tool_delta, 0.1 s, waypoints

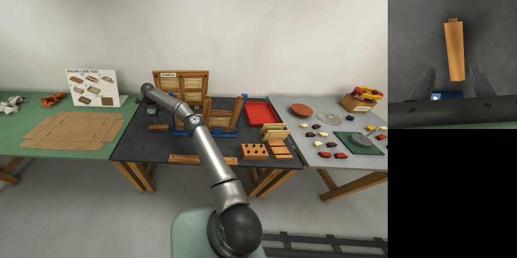R -257 603 656, 0 100 0, -5 0 100, 54. Base. Head -9 47. Camera 705, 0 73 68, 100 0 0

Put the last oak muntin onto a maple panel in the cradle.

R503506539499500501500 B500500500 E499500
